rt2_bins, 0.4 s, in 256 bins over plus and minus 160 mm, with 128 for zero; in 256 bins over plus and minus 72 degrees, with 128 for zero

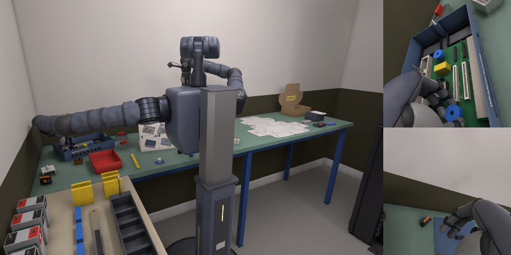R 563 -178 328, 0 0 -100, 88 -47 0, 29, tips 15 25 124, 24 69 125, 7 69 125, -10 40 66, -21 39 60. L 536 562 37, 1 0 -100, -65 76 -1, 14, tips 25 -32 123, 25 -65 126, 5 -56 123, -10 -41 57, -22 -41 51. Base. Camera -792 479 547, 84 -44 -31, -47 -89 1

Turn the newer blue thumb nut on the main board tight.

0 128 128 128 128 128 128 177 128 128 128 128 128 128 128 128 128 128 128 128 128 128 128 128 128 128 128 128 128 254 128 128 127 128 130 128 128 128 128 128 126 127 128 127 127 128 128 128
